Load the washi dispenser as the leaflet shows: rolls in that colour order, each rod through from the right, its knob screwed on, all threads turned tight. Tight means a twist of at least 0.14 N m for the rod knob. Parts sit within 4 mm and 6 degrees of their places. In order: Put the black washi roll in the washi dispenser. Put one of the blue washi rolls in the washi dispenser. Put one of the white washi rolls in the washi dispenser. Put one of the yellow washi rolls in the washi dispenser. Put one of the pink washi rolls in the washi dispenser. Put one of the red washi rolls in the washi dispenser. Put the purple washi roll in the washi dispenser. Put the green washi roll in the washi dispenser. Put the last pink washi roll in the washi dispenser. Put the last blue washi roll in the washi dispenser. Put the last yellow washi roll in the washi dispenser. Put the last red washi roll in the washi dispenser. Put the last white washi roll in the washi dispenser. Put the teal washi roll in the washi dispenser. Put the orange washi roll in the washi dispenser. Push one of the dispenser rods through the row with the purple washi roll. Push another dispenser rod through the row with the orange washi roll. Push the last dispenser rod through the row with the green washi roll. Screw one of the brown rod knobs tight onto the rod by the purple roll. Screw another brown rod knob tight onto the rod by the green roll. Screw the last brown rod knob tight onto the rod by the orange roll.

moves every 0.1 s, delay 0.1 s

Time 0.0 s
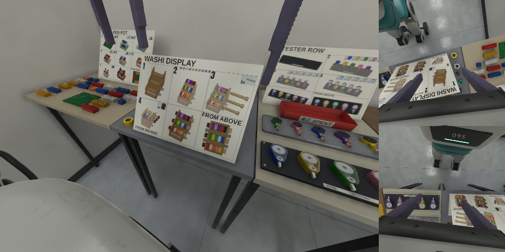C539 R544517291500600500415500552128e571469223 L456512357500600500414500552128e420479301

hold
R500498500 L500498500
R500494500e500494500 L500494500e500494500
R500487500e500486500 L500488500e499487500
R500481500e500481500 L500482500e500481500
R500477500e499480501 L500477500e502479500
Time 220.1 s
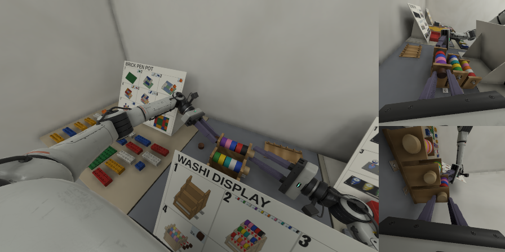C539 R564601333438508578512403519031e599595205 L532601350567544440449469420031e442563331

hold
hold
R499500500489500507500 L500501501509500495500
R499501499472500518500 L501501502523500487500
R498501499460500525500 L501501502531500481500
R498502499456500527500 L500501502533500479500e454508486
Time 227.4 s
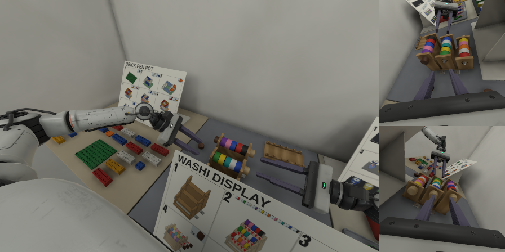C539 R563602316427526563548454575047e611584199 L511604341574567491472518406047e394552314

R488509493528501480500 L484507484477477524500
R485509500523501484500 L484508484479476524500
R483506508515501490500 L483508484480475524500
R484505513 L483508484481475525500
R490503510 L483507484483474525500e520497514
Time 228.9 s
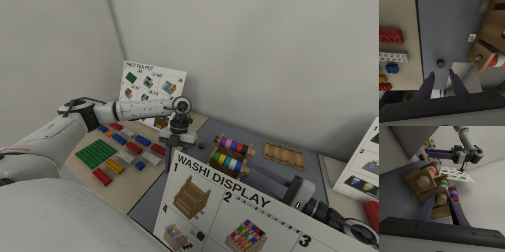C539 R553607317436517575527414542047e602594192 L485614316487589456596499470047e421553329

hold
L500515501
L500528501
L500528500
L501520500500500500500
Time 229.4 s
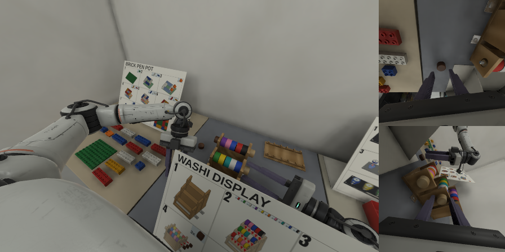C539 R553607317436517575527414542047e602594192 L485620317486588455596500470047e421556329

L500511500
hold
hold
L500500500500500500476
hold
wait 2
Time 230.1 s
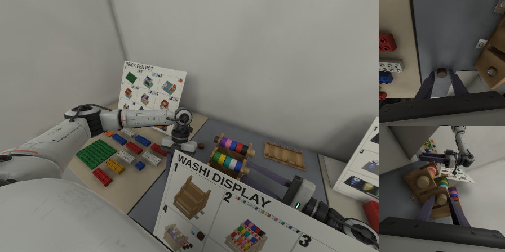C539 R553607317436517575527414542047e602594192 L485625317486588455596500470047e422558328

hold
hold
hold
hold
L502487501500501498500
L504474503499504495500
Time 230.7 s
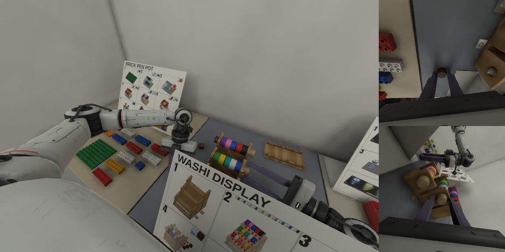C539 R553607317436517575527414542047e602594192 L485625317486588455595500470031e422558328

L511475508497510485500
L517482512494515475500
L520488515493517470500
L522491515493518468500
L522493515495518468500
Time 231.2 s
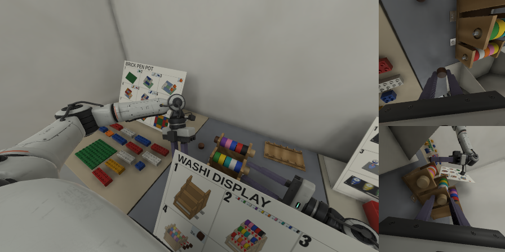C539 R553607317436517575527414542047e602594192 L493614322510585448578461451031e418556328

L521494515497517467500
L521494516498515467500
L521494516499515466500
L521495516501514466500
L520496516502513466500
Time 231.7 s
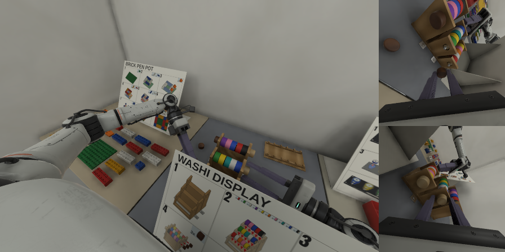C539 R553607317436517575527414542047e602594192 L505610331540565435522425438031e420562326

L519495515502512465500
L518495514502511466500
L515496512503509473500
L511497508502506480500
L506498504501503489500
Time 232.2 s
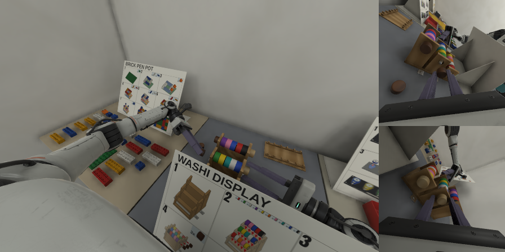C539 R553607317436517575527414542047e602594191 L514608338557538427465431437031e433571326

hold
L500500500501500500500
hold
hold
R501501500 L505500498
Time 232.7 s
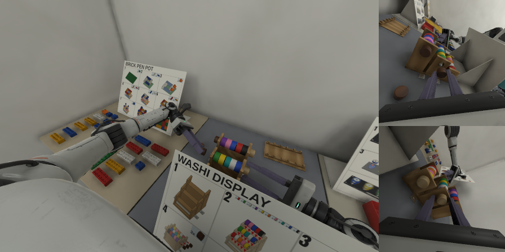C539 R553607317436517575527414542047e602594192 L515608339558535426460433437031e436572326

R502502500500500499500 L510500495
R502501500 L511500493
L510500494499499500500
L508500495
L506500496
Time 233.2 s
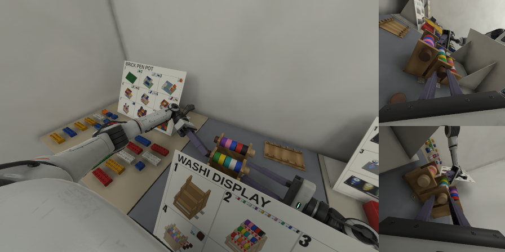C539 R554607317436517575526413542047e602594192 L520608336558535427461433437031e437573326

hold
hold
L500500500
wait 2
R503500499 L497500502
R505500498500500500473 L494500504
L495499503
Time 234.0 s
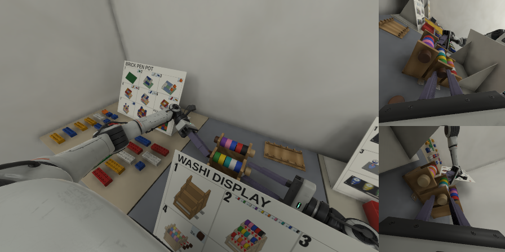C539 R555607317436517575526413542047e602594191 L521608335558535427461433437031e437573326

R501500499
L500500500
hold
hold
R499500501
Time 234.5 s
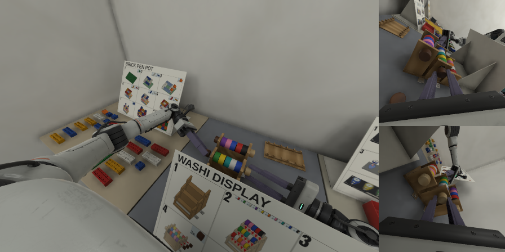C539 R556607316436517575526413542031e603593191 L520608336558535427461433437031e436573326

R497500502
R495500503
R496500502
R498500501
hold
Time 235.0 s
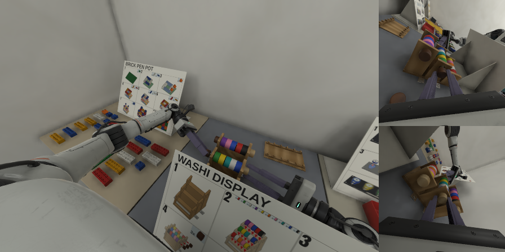C539 R554607317436517575526413542030e602594192 L520608336558535427461433437031e436573326

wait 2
L501500500
L502500499
L503500498
L503500498
L502500499
L502501499
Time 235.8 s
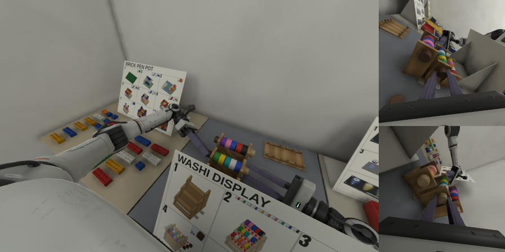C539 R554607317436517575526413542031e602594192 L521608336558535427461433437031e437573326

L502501498
L502501498
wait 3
L502501498
hold
L502502498
L502502499
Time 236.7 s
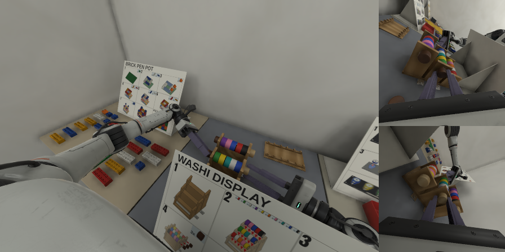C539 R554607317436517575526413542030e602594192 L521607335559535427461433437031e437573326

L503501499
hold
L502500499
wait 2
L503500498
hold
L503499499
L502499498
hold
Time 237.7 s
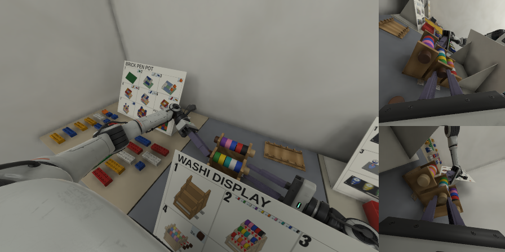C539 R554607317436517575526413542030e602594192 L522607335558535427461433437031e437573326

L502500498
hold
hold
L502499498
L502499497
L502500497
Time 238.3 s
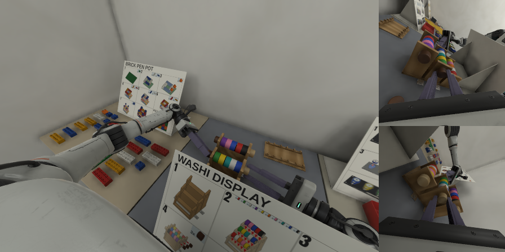C539 R554607317436517575526413542030e602594192 L521607335558535427461433437031e436573326

L502501498
hold
L502501498
L502502499
L503503500
L503502500500501500500
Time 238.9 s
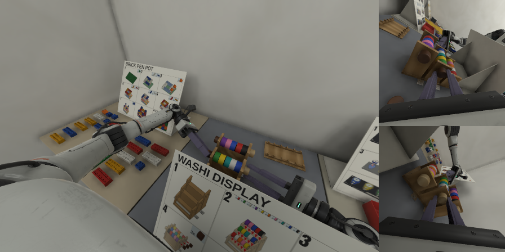C539 R554607317436518575526413542030e602594192 L521608335558535427461433437031e437573326

L503503501
L504503501
L503502500
hold
L503501500
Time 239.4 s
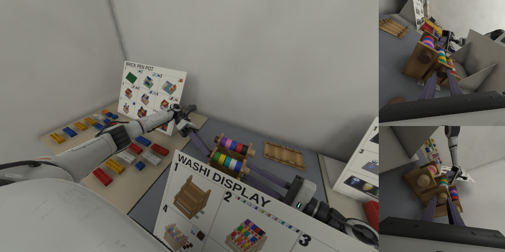C539 R555607317436517575526413542030e602594192 L522608336558534426460433438031e439573326

L503500501
L502500500
L502499499
L502498499
hold
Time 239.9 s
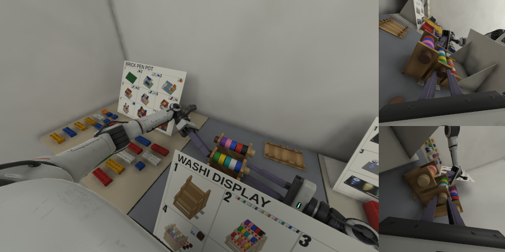C539 R554607317436517575526413542030e602594192 L522607335558535426461433437031e438573326

L502498497
L501498497
L501498496
L501499497
L502501497
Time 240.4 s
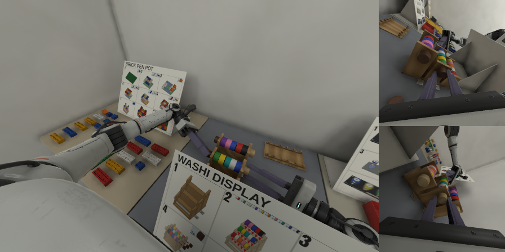C539 R554607317436517575526413542030e602594192 L521607335558536427462433437031e436573326

L502501497
hold
L501501497
L502502497
L502503498
hold
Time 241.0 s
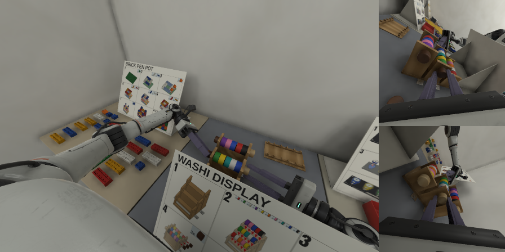C539 R554607317436518575526413542030e602593192 L521608335558535427461433437031e436573326

L502504499
L503505500
L503506500
L503506501
L503505500500499501500
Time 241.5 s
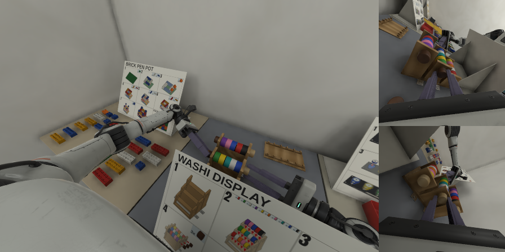C539 R554607317436518575526413542030e603593192 L522608335558534426460433438031e438573326

L503503500499499502500
L502501499
L501500499499500502500
L501499498499500501500
L501498498
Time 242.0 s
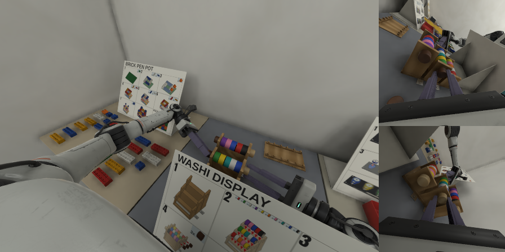C539 R554607317436517575526413542030e602594192 L521607335557534425462431439031e438573326

L502498498
hold
hold
L502499498500500499500
L503499499
L503498500
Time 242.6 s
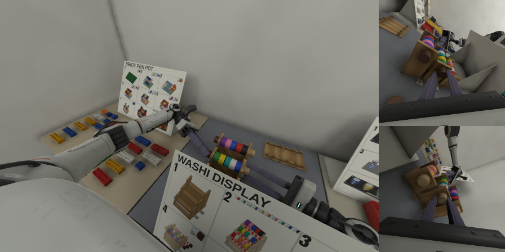C539 R554607317436517575526413542030e602594192 L521607335558534426462431439031e437573326

hold
L504497500
hold
L503496500
L503497500
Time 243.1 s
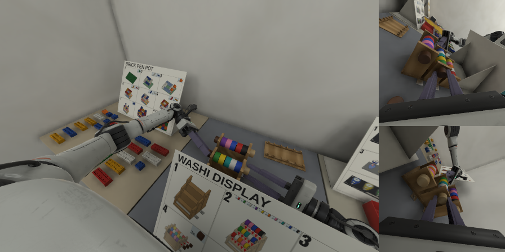C539 R554607317437517575527413542030e602594191 L522607335557534425462431439031e438573326

L503498500
L503498499
hold
L503499499
hold
L503497499
L503495499
hold
L502494499
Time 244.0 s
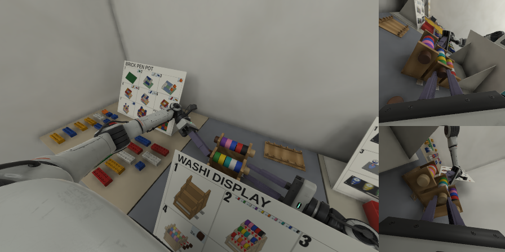C539 R554607317436517575527413542030e602594191 L521607335557535426462431439031e438573326

L502492499
L502492498
L503493497
L503496497500501498500
L504497497500501499500
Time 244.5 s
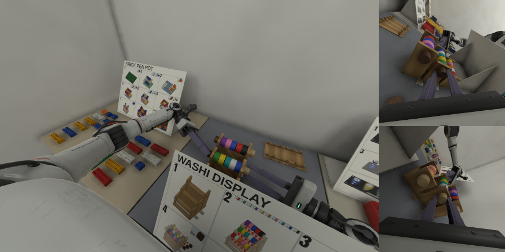C539 R554607317436517575527413542031e602594191 L521607335557536426463431438031e437573326

L503499498
L502500499500500499500
L501500500501500499500
L501500500
L502500500
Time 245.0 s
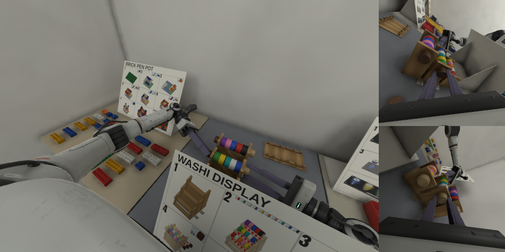C539 R554607317436517575526413542031e602594192 L521607335557536426462432438031e437573326

L503500499
L504503500
L504504501
L503501501
hold
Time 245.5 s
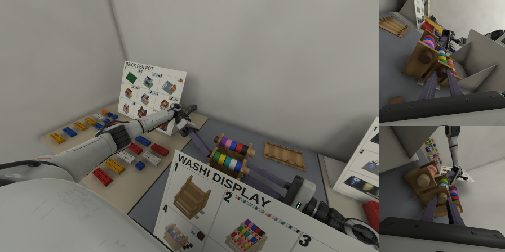C539 R554607317437517575526413542030e602594192 L522608336557535426461432438031e439573326

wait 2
L503500500
L503499500
hold
L502498499
hold
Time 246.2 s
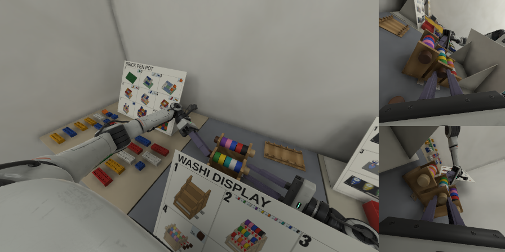C539 R554607317436517575526413542030e602594192 L522607335557536426462432438031e438573326

L502497498
L501497497
L501498497
L501499497
L501500497
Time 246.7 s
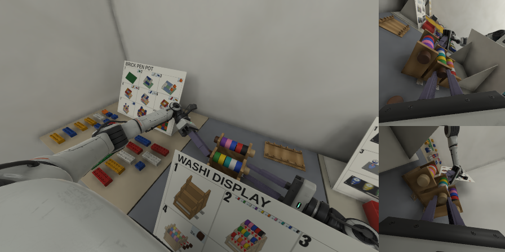C539 R554607317436517575527413542030e602594192 L521607335557537427463432437031e436573326

L501500496
hold
L500500495
L500501494
L499502493
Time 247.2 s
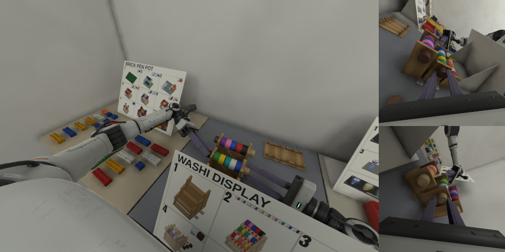C539 R554607317436517575526413542030e602594191 L521607335558537427463432437031e435573326

hold
L500502494
L501502495
L502502497500502500500
L502501498
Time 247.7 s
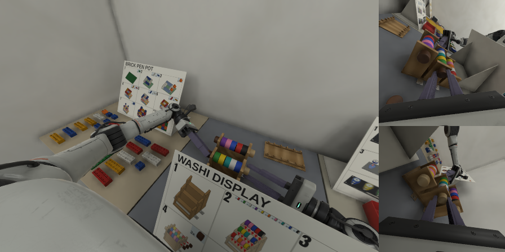C539 R554607317436517575526413542030e602594191 L521607335558536427463432437031e435573325

L503500499
L503499499500501499500
L503499499
hold
L502499498
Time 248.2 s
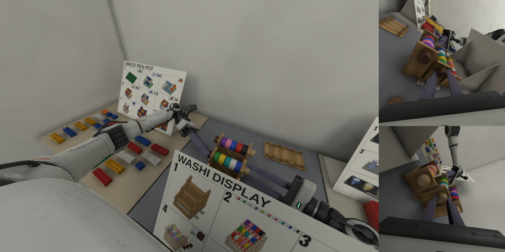C539 R554607317436517575526413542030e602594192 L522607335557536426462432437031e437573326

hold
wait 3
L503499498499500500500
L503500498
L502500498
hold
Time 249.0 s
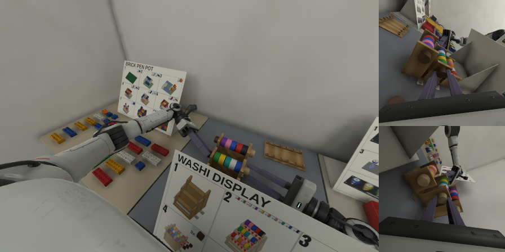C539 R555607317436518575526413542030e602594192 L522607335557536426462432437031e437573326

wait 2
L503500499
hold
L502500498501500499500
L502502498
L503503499
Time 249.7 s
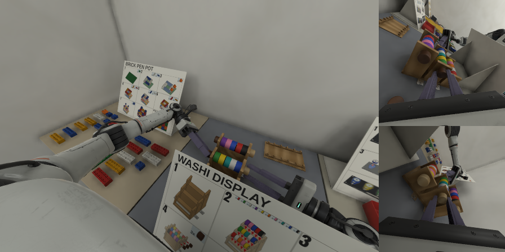C539 R554607317436518575526413542030e602593192 L522607335558536427462433437031e437573326

hold
L502504499
L503506500
L503507501
L503507501500500501500
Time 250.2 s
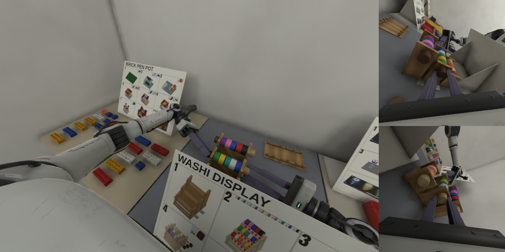C539 R555607317436518575526413542030e603593192 L522608335557535426461433437031e438573326

L503506500
L502504500499499502500
L501502499499499503500
L501500499499499502500
L501499498499499501500
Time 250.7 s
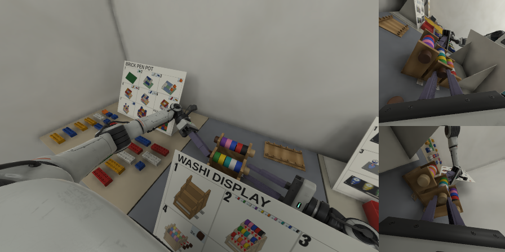C539 R554607317436517575526413542030e602594192 L522607335557535426462431439031e438573326

L501498498499500501500
L502498498
hold
hold
L502499498500500499500
L503499499
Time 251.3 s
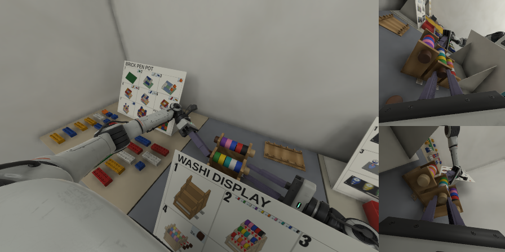C539 R554607317436517575526413542030e602594192 L521607335557535426464430439031e438573326

L503500500
hold
L504499500
L504499501
L504499502
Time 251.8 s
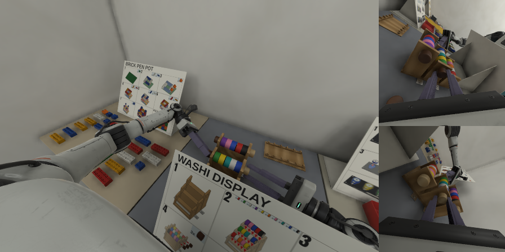C539 R554607317437517575527413542030e602594191 L522607335557535425463430439031e439573326

hold
L504498502
L505498503
L505497503
L506496504
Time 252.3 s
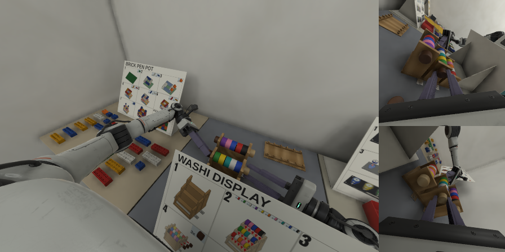C539 R555607317437517575527413542030e602594192 L522607335556535425463430440031e440572327

hold
hold
R497501502500499500500 L506496504502497496500
R496501502497498502500 L506496504506496492490
R496502502484499510500 L507497505515496487500
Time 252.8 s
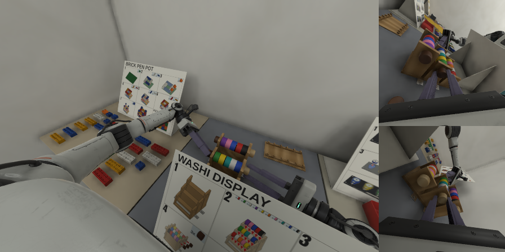C539 R555607317436517575527413542030e602594192 L522607335556535425462430439031e440572327

R495502501469499518500 L507497505523498483500
R495503501462499522500 L507498505527498482500
R495503501461499523500 L507499505528498481500
R495503500461500523500 L507498505529498481500
R495502500461500523500 L507498505528498481500
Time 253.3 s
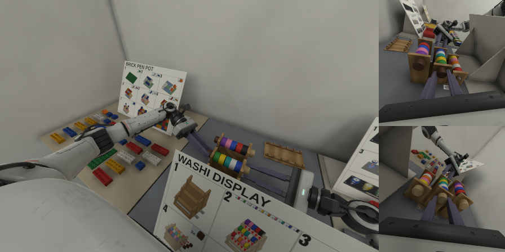C539 R554608317428531562548457577031e610585201 L522607336568545442449472418030e423574322

R495501500461500523500 L507498506528498481500
R495500500461500523500 L507498506529498481500
R495500500461500523500 L507498506529498482500
R495500500461500523500 L507498506528498482500
R495499501461501523500 L507497506528498482500
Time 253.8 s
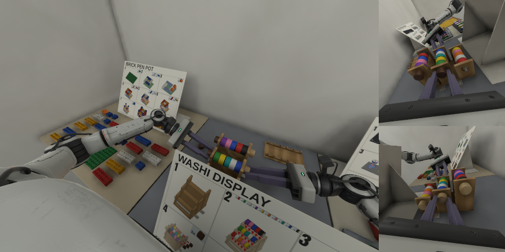C539 R553608316411530535546547575031e610579219 L523607337585543469451539422031e405577311

R496499502464501521512 L507497506527498483512
R496500502478501513500 L506497505517498488500
R497500503492501505500 L506498505
L506498505501498498500
R500501501502500498500 L502500501499499501500
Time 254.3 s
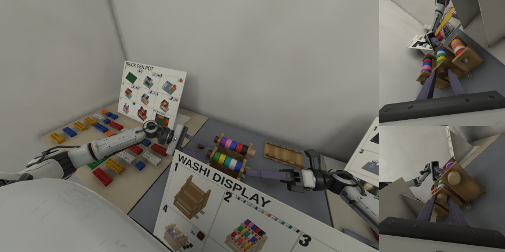C539 R552607315405519525529583548043e606579226 L524606337592533481463569439043e402581305

R500501500516500490500 L500500499489499507500
R501502501530500482500 L499502498478499513500
R502502501536500478500 L499502498473499516500
R502501502538500478500e511500472 L499501498471500517500
R502500502538500478500 L499500499471500517500
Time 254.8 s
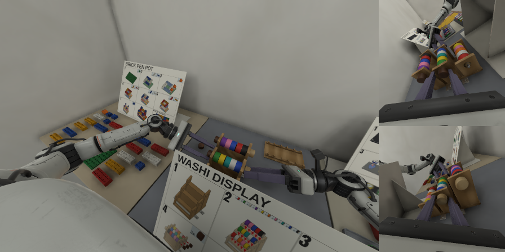C539 R552608316411530534545551573043e609579218 L524607337586542472454543423043e406577311

R502501502538500478500 L500500499472500516500
R501500502538500478500 L500500499473500516500
R501500502538500478500 L499500499473500517500
R502499502538500478500 L499500499472500517500
R501499502537500477500 L500500498472500516500
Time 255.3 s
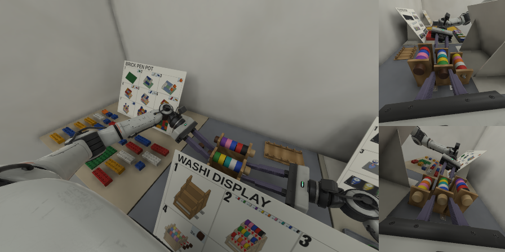C539 R553608317425532558550469581043e611583203 L524607336571546447449482416043e421575321

R501499501537500477500 L500500498472500516500
R501498501535500479477 L499500499475500516477
R501499501522500487500 L500499499485500510500
R500500501508500496500 L500500500495500503500
R499501500 L500501501
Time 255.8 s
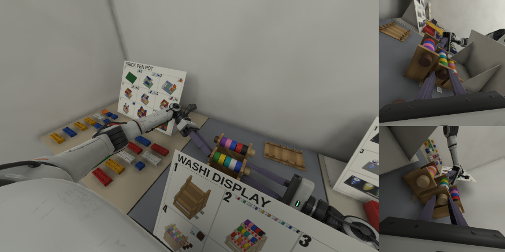C539 R554607318436518575526414543031e602593193 L523606335560535428461434436033e437573326

R499501500497500502500 L501501501503500499500
R499502499484500510500 L501502502513500493500
R498502499469500519500 L501502502523499486500
R498502499463499522500 L501502503528499483500
R498502499462499523500 L502503503529499483500
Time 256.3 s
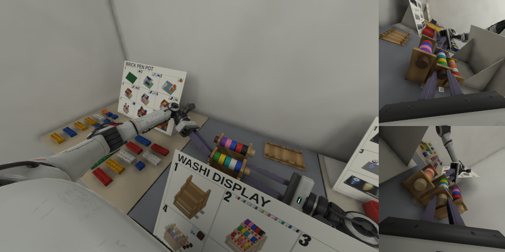C539 R553608318433524570538430561031e607589196 L523606336564540434455450426031e431574325

R498502498461500523500 L502503504529499483500
R498502498461500522500 L502503504529499484500
R498501498462500522500 L503503505530499484500
R498501498462500522500 L503502506530499483500
R499501499461500522500 L503502506530498483500
